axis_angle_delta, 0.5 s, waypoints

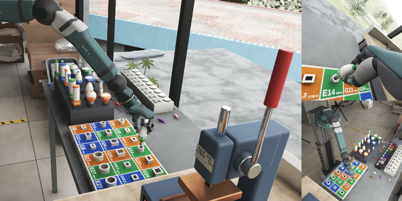R 683 -357 133, 3 1 -100, 84 -54 2, 16, tips 16 25 124, 16 68 125, 6 45 62. Base. Camera 188 -1330 787, 42 80 -42, 90 -43 10

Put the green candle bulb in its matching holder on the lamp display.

position: -0.1 -0.1 -1.2; rotation: 0.06 -0.35 0.93 0.2; gripper: 0.1; thumb: 0.0 1.2 -0.3; index: 0.2 -1.2 -0.3; middle: 0.0 0.0 0.0
